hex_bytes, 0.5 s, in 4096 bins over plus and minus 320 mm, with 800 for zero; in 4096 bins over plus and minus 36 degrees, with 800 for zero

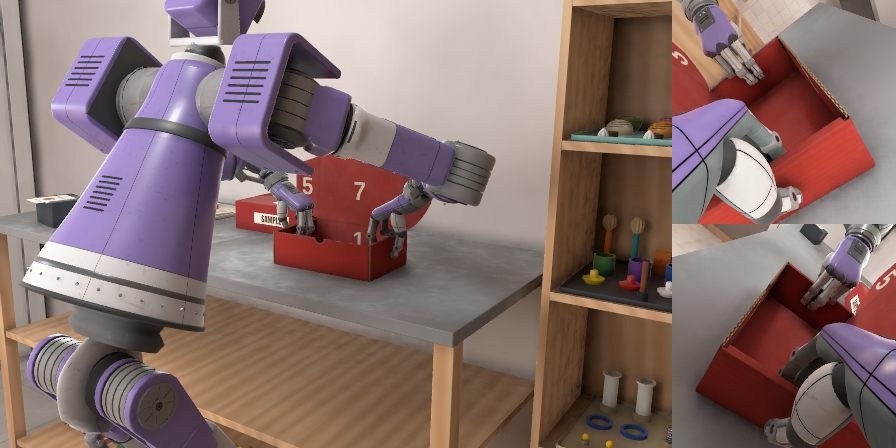R 114 380 1468, -2 100 4, -82 -4 57, 24, tips 15 27 124, 24 67 125, 6 66 125, -9 38 68. L -93 387 1604, 5 100 -1, -85 5 52, 4, tips 16 -34 123, 23 -53 125, 6 -53 124, -10 -43 54. Base. Camera 433, 0 21 98, 100 -1 0

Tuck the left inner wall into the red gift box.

80F7FC5C971980781EC1A8008008008008008008008008007FE8057D080A86A7B6800800800FFF7FF803807800800800800800800800800800800800800
